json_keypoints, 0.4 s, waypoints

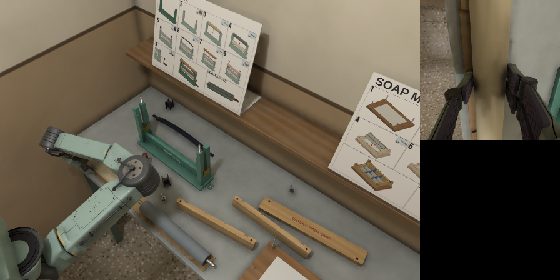R 499 393 836, 37 11 -92, 88 25 39, 44. Base. Camera 440 -553 1911, 34 57 -75, 84 -54 -2
{"arm": {"points": [453.7, 379.6, 946.8, 470.1, 385.1, 823.7, 527.0, 401.4, 848.9]}, "base": [0.0, 0.0, 0.000]}

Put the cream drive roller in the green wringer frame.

{"arm": {"points": [453.5, 379.6, 946.7, 474.4, 386.4, 825.6, 522.7, 400.2, 847.0]}}
